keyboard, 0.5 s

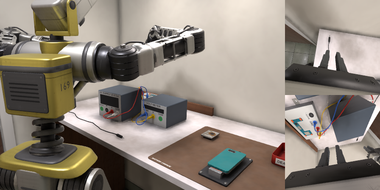R -15 189 1244, -43 83 36, -67 -2 -74, 21. L -384 276 1237, -33 87 38, 76 0 65, 21. Base. Camera 435, 0 26 96, 100 0 0

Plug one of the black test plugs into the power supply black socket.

L> w1 B -13 -1 9.3
